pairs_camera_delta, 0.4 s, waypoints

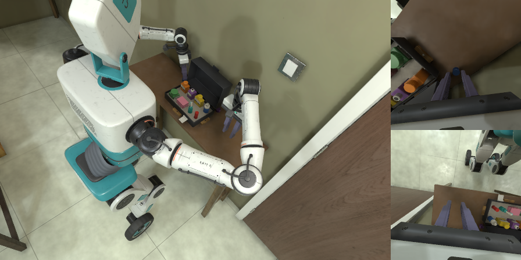R 141 8 985, -14 57 81, -66 -66 35, 30. L -64 -320 1372, 3 55 83, -17 -82 55, 34. Base. Camera 980, 14 -57 -81

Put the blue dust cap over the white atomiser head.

R: position x=+0 y=+0 z=+0 rotation rx=-0.1 ry=+0.0 rz=+0.0 | L: position x=-2 y=+15 z=+21 | base forward=+0 left=+0 turn_left=+0.0
